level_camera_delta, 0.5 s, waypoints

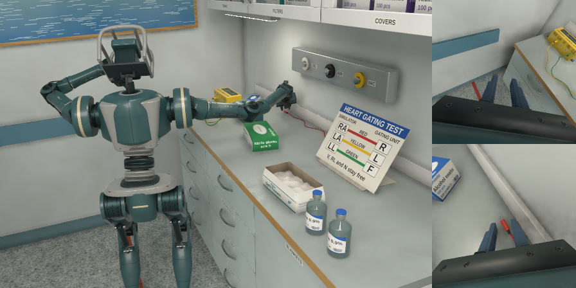R 354 684 2105, 11 69 71, 99 -16 0, 30. L -506 498 2066, 24 68 69, 94 0 -34, 28. Base. Camera 722, -2 39 92, 100 6 0

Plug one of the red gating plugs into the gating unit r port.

R503522504498503500500 L500500501 B500500500
